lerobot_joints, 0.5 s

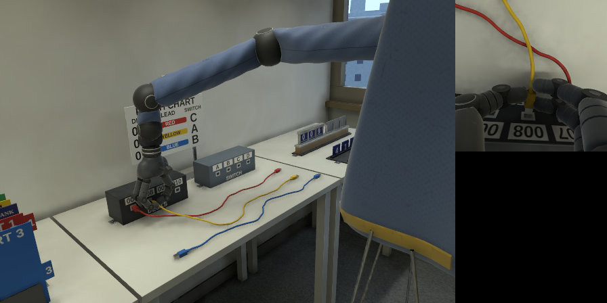R joints 90 2 -109 74 -69 5 70, 815 169 45, 0 5 -100, -6 100 5, 6, tips 0 -16 158, 15 11 159, -15 14 160. Torso joints 692. Base. Camera -127 712 565, 69 -65 -31, -69 -72 -5
{"j1.pos": 89.9, "j2.pos": 1.7, "j3.pos": -108.6, "j4.pos": 73.6, "j5.pos": -69.5, "j6.pos": 5.3, "j7.pos": 69.5, "grip.pos": 4, "thumb_x.pos": 0.0, "thumb_y.pos": -16.2, "thumb_z.pos": 158.0, "index_x.pos": 15.2, "index_y.pos": 10.5, "index_z.pos": 159.2, "middle_x.pos": -15.2, "middle_y.pos": 14.1, "middle_z.pos": 159.5, "t1.pos": 691.7, "forward.pos": 0.0, "left.pos": 0.0, "turn_left.pos": 0.0}

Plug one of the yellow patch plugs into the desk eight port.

{"j1.pos": 89.9, "j2.pos": 1.0, "j3.pos": -108.8, "j4.pos": 71.4, "j5.pos": -69.5, "j6.pos": 6.1, "j7.pos": 68.1, "grip.pos": 0, "thumb_x.pos": 0.0, "thumb_y.pos": 5.0, "thumb_z.pos": 143.5, "index_x.pos": 15.2, "index_y.pos": -6.3, "index_z.pos": 148.5, "middle_x.pos": -15.2, "middle_y.pos": -4.2, "middle_z.pos": 149.2, "t1.pos": 691.7, "forward.pos": 0.0, "left.pos": 0.0, "turn_left.pos": 0.0}
